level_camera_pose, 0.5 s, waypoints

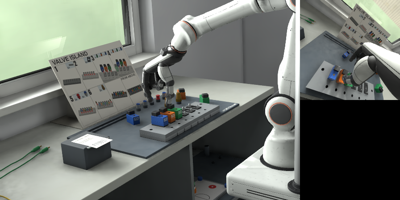R -8 535 1760, -2 100 -1, -74 0 68, 44, tips 21 22 177, 21 111 178, 9 62 105, -14 57 93, -30 55 85. Base. Camera 656, -2 29 96, 100 8 0
R498634690498600499426500568044t500500500i500500500m500500500r500500500l500500500 B500500500

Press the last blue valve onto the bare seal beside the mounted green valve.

R474635708499600501447499585043t499500500m500500499l501500500
